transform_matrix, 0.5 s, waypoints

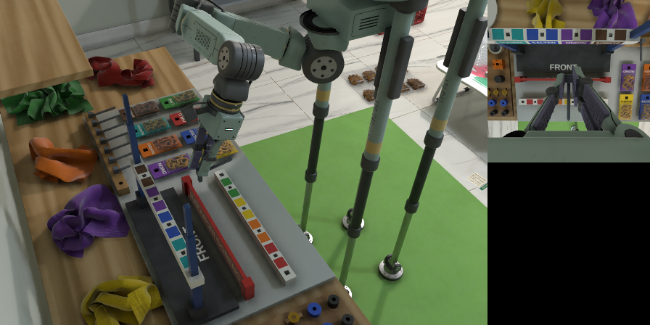R 663 249 1003, 37 1 -93, 3 -100 0, 13. Base. Camera 915 1002 1742, -31 -67 -68, -91 42 0
matrix: 0.929 0.032 0.369 0.663 0.029 -1.000 0.012 0.249 0.369 0.000 -0.929 1.003; gripper: 0.013
base: 0.000 0.000 0.000

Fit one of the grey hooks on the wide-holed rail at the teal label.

matrix: 0.935 0.032 0.354 0.738 0.026 -0.999 0.021 0.370 0.354 -0.011 -0.935 0.998; gripper: 0.000
